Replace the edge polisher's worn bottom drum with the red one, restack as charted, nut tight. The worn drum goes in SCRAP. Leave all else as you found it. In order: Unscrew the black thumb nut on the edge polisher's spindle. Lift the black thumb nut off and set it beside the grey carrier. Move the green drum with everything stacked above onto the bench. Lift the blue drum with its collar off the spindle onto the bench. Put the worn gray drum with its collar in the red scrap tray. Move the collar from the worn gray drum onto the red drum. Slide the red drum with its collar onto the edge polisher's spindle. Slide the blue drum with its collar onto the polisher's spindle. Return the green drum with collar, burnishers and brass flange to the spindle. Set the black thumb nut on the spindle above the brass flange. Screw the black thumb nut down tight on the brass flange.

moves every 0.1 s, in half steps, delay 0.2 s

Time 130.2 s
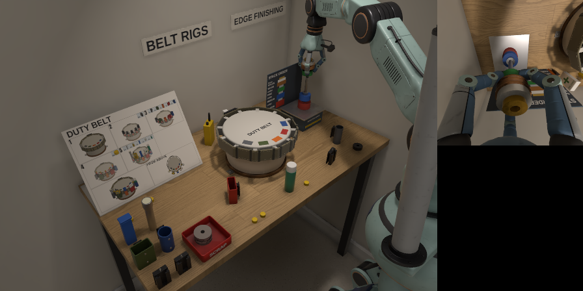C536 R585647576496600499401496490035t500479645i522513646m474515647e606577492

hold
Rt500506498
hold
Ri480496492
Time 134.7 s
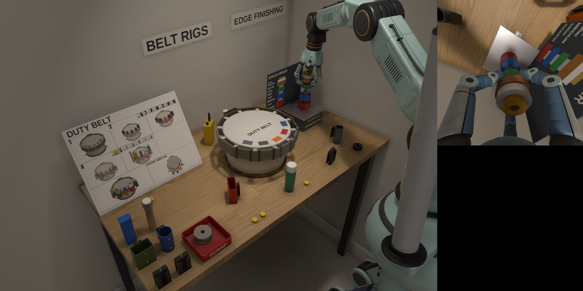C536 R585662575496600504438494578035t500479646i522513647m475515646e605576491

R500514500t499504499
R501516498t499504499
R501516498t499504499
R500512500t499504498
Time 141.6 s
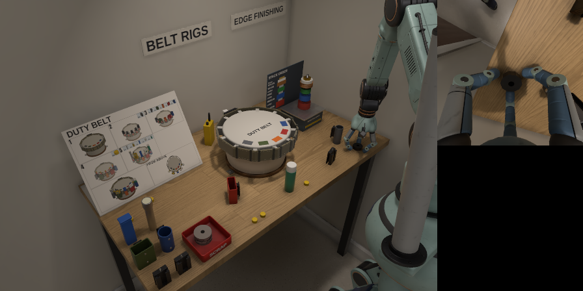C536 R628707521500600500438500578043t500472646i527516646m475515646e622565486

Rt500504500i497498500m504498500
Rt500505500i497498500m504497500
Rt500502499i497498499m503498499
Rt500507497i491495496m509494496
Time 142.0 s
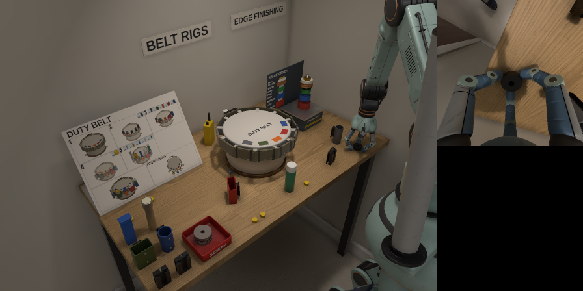C536 R628707521500600500438500578035t500477647i524514646m478513647e622565486

Rt500511494i485491493m515491492
R500498500t500513494i484491493m516490492
R500486500t500512495
R500472500m514491493
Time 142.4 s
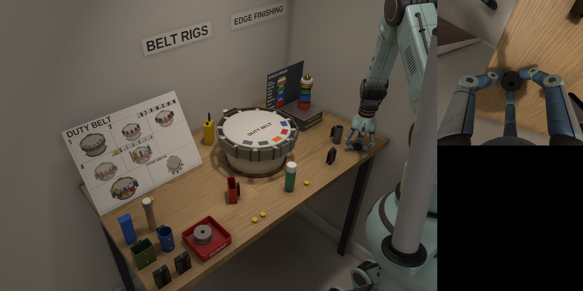C536 R628707521500600500438500578032t500478646i523513646m479513646e622565486

R499452502500496500500
R494436506500492500500
R487426514500484500500
R482422522500474500500
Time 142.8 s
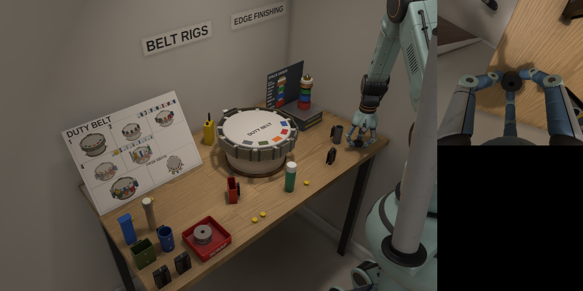C536 R628699521500600500436500577032t500479646i523513646m479513646e621559480

R474426533500462500500
R466432543500450500500
R458438552500438500500
R454444559498430499500
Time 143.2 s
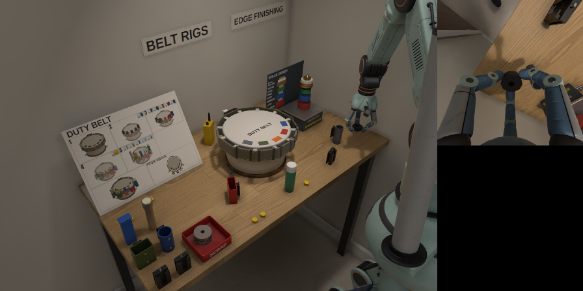C536 R622681528500600501417500555032t500479646i522513646m479513646e619552473

R450446561500428500500
R451450560499428502500
R451450560500428500500
R453448561500428500500
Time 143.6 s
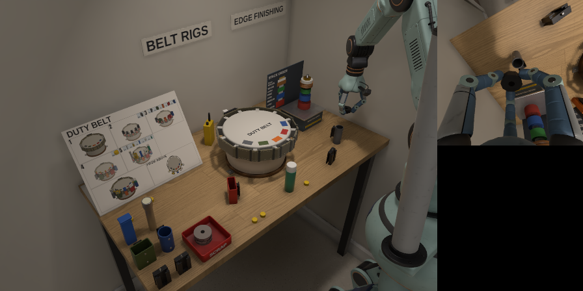C536 R613670540500600500401500512032t500479646i522513646m479513646e615553473

R451448560502428501500
R451450560502428501500
R451450560500428500500
R453450561500428500500
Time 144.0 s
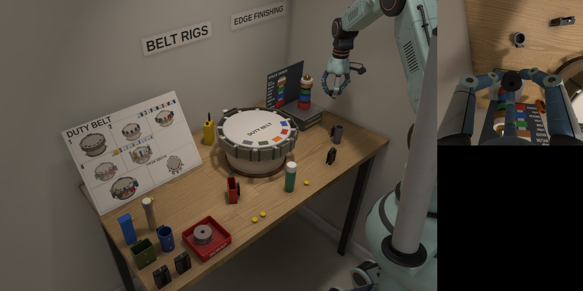C536 R603658553500600500410500457032t500479646i522513646m479513646e611557477

R451450560502428501500
R452452558502428501500
R458460552500436500500
R465472544500446500500
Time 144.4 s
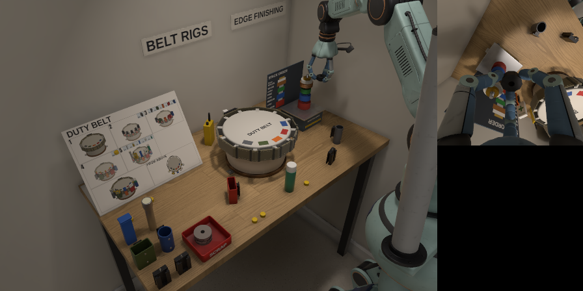C536 R592647566500600500446500416032t500479646i522513646m479512646e607566485

R474492533502460501500
R482514522502474501500
R490524513502484501500
R496526507
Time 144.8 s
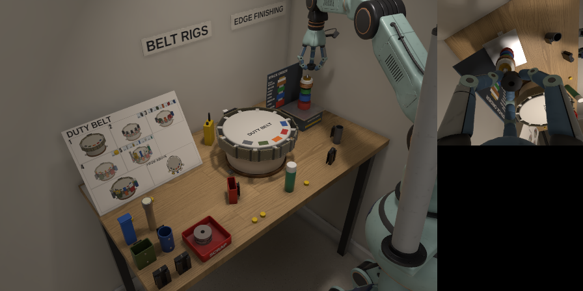C536 R585643575501600500479500402031t500479646i522513646m479512646e604577491

R499518502
hold
hold
R500500500
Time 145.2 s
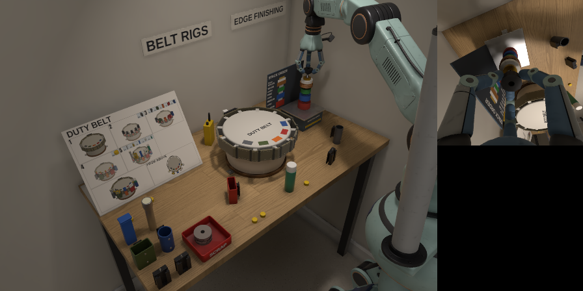C536 R584647576500600500484500401031t500479646i522513646m479512646e604578492

R501504503
R500508504
R500510504
R500510500
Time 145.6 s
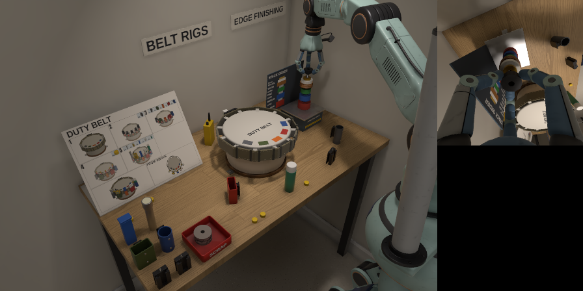C536 R584648576500600500484500401031t500479646i522513646m479512646e604579492

R500512500
R500510500
R500510500
R500510500
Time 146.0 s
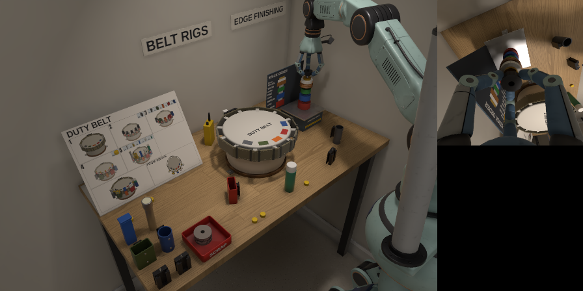C536 R584650577500600500484500401031t500479646i522513646m479512646e604580493

R500510500
R500500500
hold
hold
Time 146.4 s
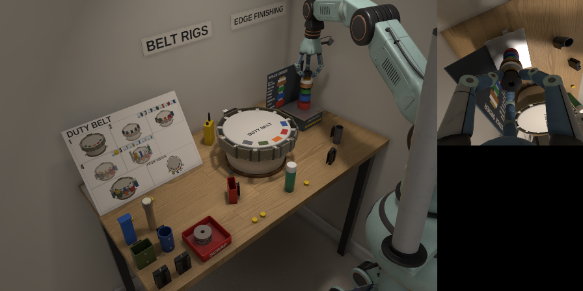C536 R584651577500600501484501401031t500479646i522513645m479512646e604579493

hold
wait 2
R502502501500544500500
R503502499499588502500
R503502499499602502500
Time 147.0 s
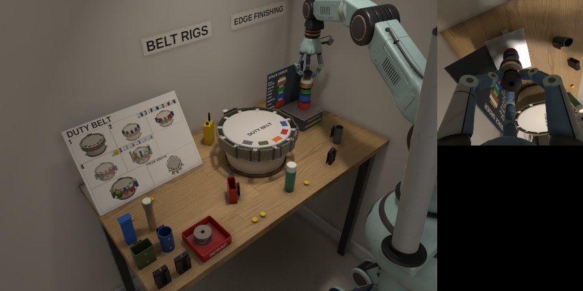C536 R584651577500600500471500404031t500479646i522513646m479512646e604579493

R503502499497604501500
R503502499498606499500
R501502498500604500500
R502502497500604500500
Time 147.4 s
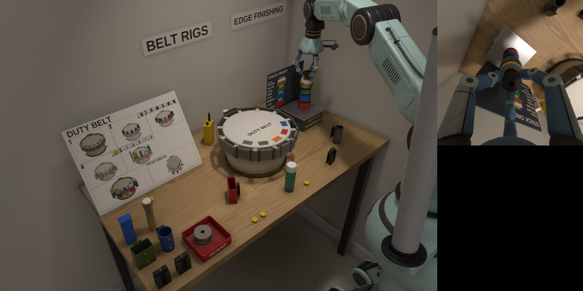C536 R585651577500600500417500444031t500479646i522513646m479512646e604579493

R502502497499604502500
R501502498499606502500
R499502497499604502500
R499502497498606499500
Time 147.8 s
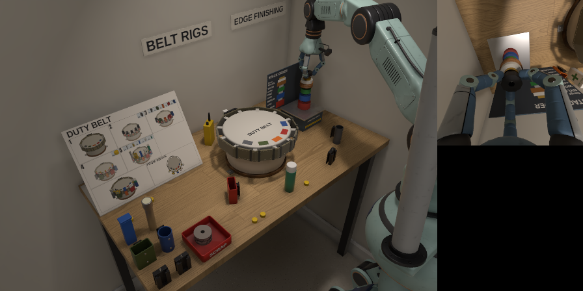C536 R585651576500600500404500529031t500479646i522513646m479513646e604578492

R499502497498606499500
R498502499499606502500
R498502499499606502500
R498502499500604500500
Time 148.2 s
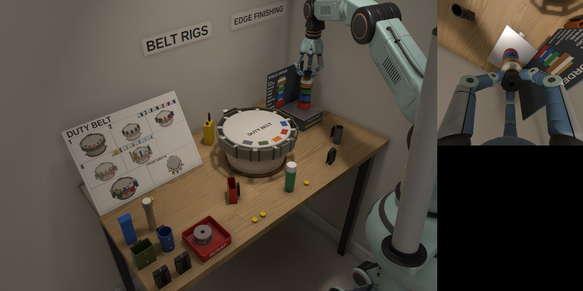C536 R585651576500600500446500584031t500479646i522513646m479513646e604578492

R498502499500604500500
R497502501500606500500
R497502501500606500500
R497504501500606500500
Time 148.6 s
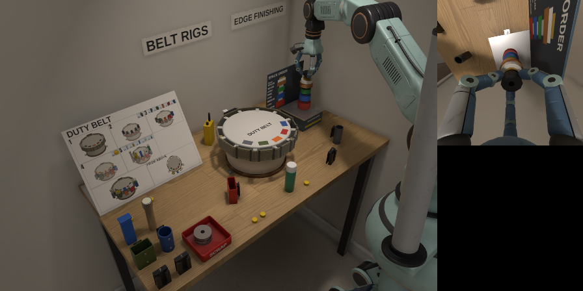C536 R584651575500600500522500598031t500479646i523513646m480513646e604578492

R497504501499606502500
R499502502499604502500
R499502502500604500500i484493493m514490493
R498504503500604500500
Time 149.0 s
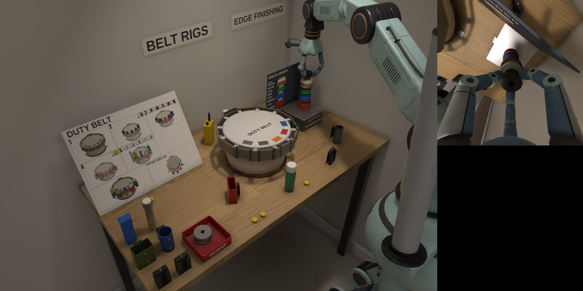C536 R584651576500600500585500552031t500479646i523513646m480513646e604578492

R500504504500604500500
R501504503500606500500
R501504503500606500500
R501504503499606502500
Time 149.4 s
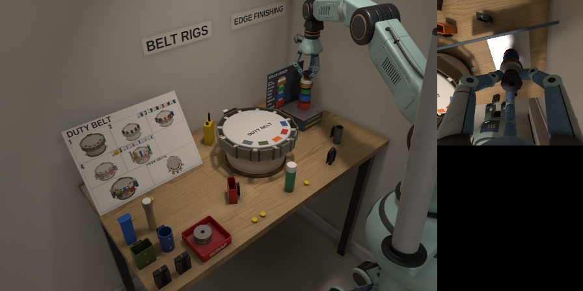C536 R584651576500600500594500467031t500479646i522513646m479512646e604579492

R501504503499600502500
R502504501498562499500
R500504500498520499500
hold
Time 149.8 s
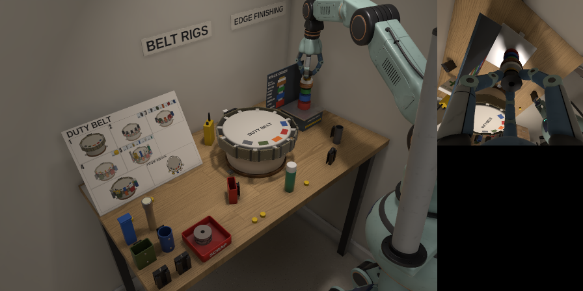C536 R584651577500600500556500417031t500479646i522513645m479512646e604580493

hold
R500500500500500500500
hold
hold
hold
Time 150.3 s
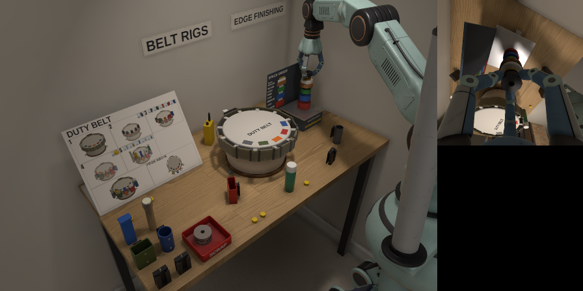C536 R584651577500600500552500415032t500478646i522513646m479512646e604580493

Rt500507497i491495496m509495496
Rt500501500i498499500m502499500
Rt500498500i501501500m499501500
Rt500496500i503502500m497502500
Rt500496500i503502500m496502500
Rt500497500
Rt500496500i501500500m498501500
hold
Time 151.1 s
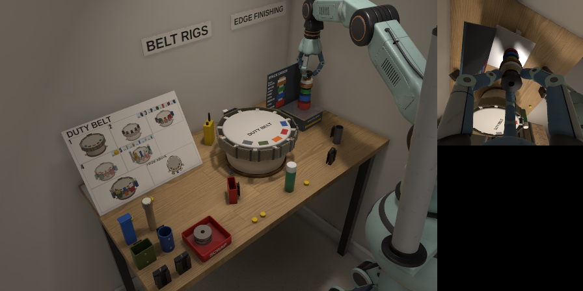C536 R584651577500600500552500415040t500474646i525515646m475514646e604580493

R500500500500482500500t500497500
R500502500500442500500
R500502500500408500500i500500501m499500501
R500502500502396501500
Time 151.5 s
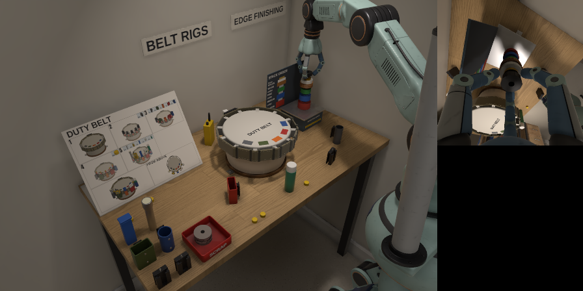C536 R584651576500600500575500433044t500470646i526515646m474515646e604580493

R500500500502394501500
R501500498501394498500
R501500498501396498500
R500500500500394500500
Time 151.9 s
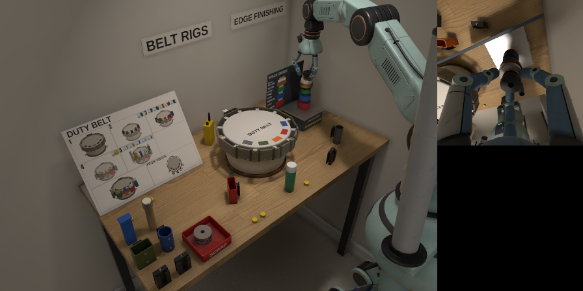C536 R584651576500600500600500498044t500470646i526515647m473515647e604579493

R502500501500396500500
R502500501500396500500
R500500500500396500500
R501500498500394500500
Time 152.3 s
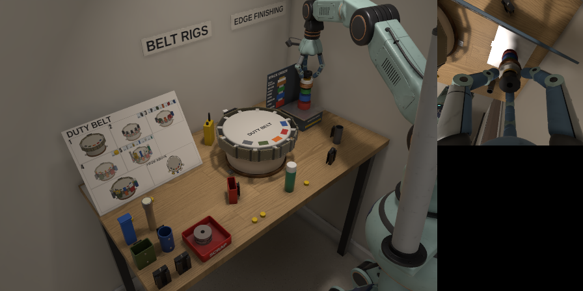C536 R584651577500600500564500577044t500470646i526515647m473515647e604579493

R501500498500394500500
R500500500500396500500
R500500500500394500500
R500500500500392500500
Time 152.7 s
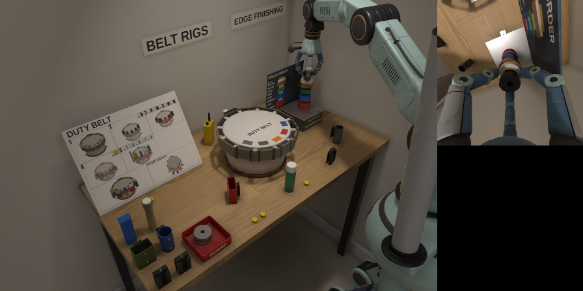C536 R584651576500600500500500600044t500470646i526515647m473515647e604579493

R500500500502394501500
R500500500502394501500
R501498498501394498500
R498500499501396498500
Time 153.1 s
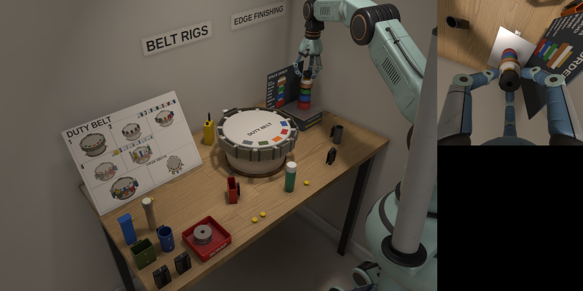C536 R584651576499600500428500569044t500470646i526515647m473515647e604579493

R498500499500394500500
R500500500500394500500
R502500501500394500500
R500500500501396498500
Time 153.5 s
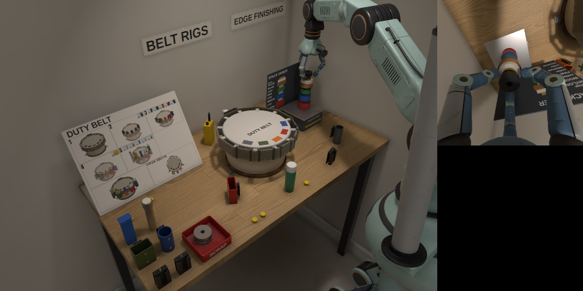C536 R584651576500600500400500496044t500470646i526515647m473515647e604579493

R500500500503396499500
R501500498500394500500
R501500498500394500500
R500500500500394500500
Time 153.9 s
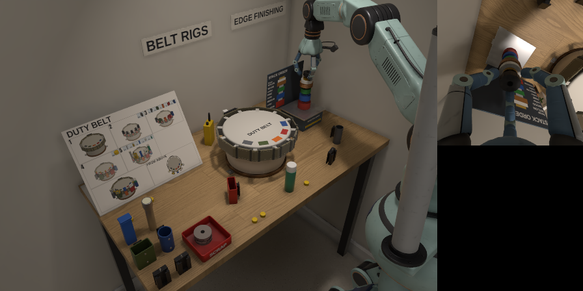C536 R584651576500600500440500420044t500470646i526515647m473515647e604579493

R500498500500410500500
R500500500500454500500
hold
hold
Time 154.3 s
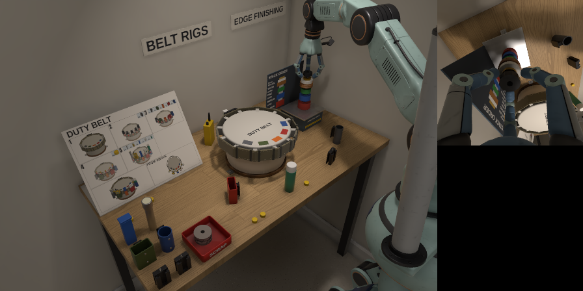C536 R584651576500600499487499401044t500470646i526515647m473515647e604579493

R500500500502500501500
hold
R500498500500500500500
hold
